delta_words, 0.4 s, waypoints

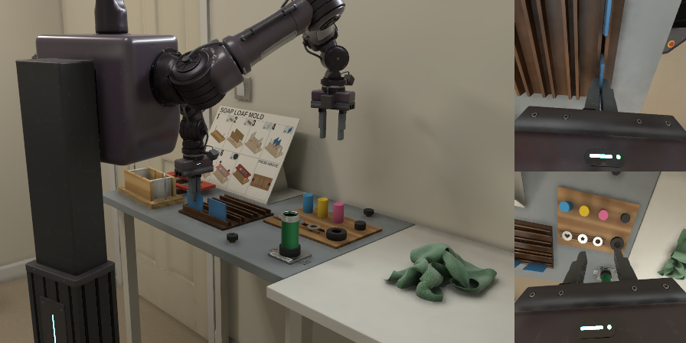R 205 299 1536, 0 100 0, 85 0 -53, 43. L -190 510 1644, 0 100 0, -74 0 -67, 3. Base. Camera 570, 0 25 97, 100 0 0

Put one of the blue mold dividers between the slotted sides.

R right 0 L left 9 up 92 away 8 tipaway 1 ccw 4 tipright 1 close 3 B500500500
